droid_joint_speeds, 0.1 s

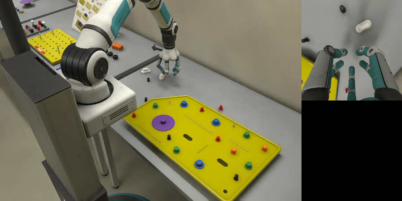R joints -21 58 83 -1 39 62, 624 211 54, -1 -1 -100, 76 -66 0, 45, tips 0 -31 147, 29 -9 146, 18 25 146, -18 25 147, -30 -10 146. Torso joints 875. Base. Camera -239 -686 885, 48 60 -64, 75 -66 -6

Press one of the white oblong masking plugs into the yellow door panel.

[-0.29, 0.35, -0.62, -0.06, 0.24, 0.73, 0.71, 0.000, 0.000, 0.000, 0.000, 0.000, 0.000, 0.000, 0.000, 0.000, 0.000, 0.000, 0.000, 0.000, 0.000, 0.000, 0.000, 0.000, 0.000, 0.00]
